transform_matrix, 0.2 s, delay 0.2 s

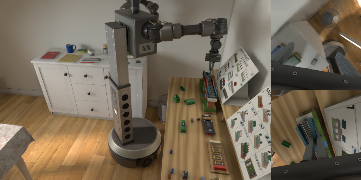R 551 -327 989, 0 0 -100, 71 -71 0, 7. L 481 440 1060, 0 0 -100, 0 -100 0, 110. Base. Camera -602 -1329 1716, 36 76 -54, 89 -45 -3
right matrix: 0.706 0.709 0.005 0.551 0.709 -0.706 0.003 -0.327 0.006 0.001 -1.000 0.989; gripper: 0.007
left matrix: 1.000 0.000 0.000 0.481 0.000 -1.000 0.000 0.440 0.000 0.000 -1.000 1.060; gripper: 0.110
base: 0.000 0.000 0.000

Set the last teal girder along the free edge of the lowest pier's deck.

right matrix: 0.603 0.798 0.001 0.546 0.798 -0.603 0.001 -0.341 0.001 0.000 -1.000 0.968; gripper: 0.000
left matrix: 1.000 0.001 0.000 0.481 0.001 -1.000 0.000 0.440 0.000 0.000 -1.000 1.060
base: 0.000 0.000 0.001
